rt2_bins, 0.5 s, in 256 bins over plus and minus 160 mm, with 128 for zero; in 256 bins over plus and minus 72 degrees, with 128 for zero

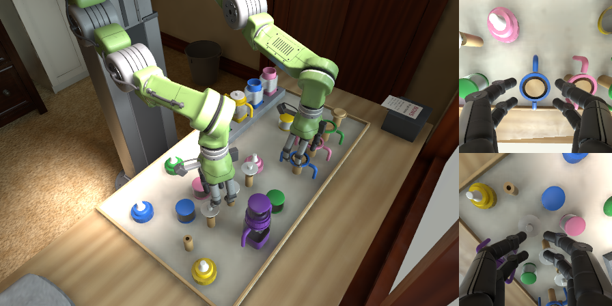R 557 -271 119, 0 1 -100, -88 47 1, 26, tips 18 -21 147, 18 21 147, -18 21 146, -18 -21 146. L 637 4 89, -1 0 -100, -1 100 0, 62, tips 19 39 146, 18 -39 146, -18 -39 146, -18 39 146. Base. Camera 883 -626 760, -43 54 -72, 78 62 0

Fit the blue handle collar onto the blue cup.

0 133 119 124 128 128 127 202 128 128 128 128 128 128 128 128 128 128 128 128 129 126 127 128 128 128 129 128 128 128 128 128 128 128 128 128 128 128 128 128 128 128
